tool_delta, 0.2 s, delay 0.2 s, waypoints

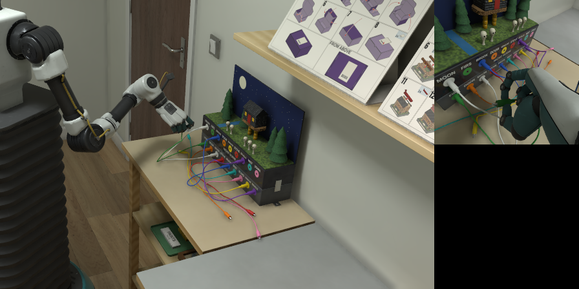R -54 932 1830, 25 91 32, 78 1 -63, 0, tips 15 36 106, 26 53 107, 6 45 63, -10 43 55, -22 42 51. Base. Camera 1067, 4 47 88, 100 -8 0

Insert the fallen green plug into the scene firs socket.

R554536545482498540501t506512493i495491494m500499500r500500500l501499501 B500499500
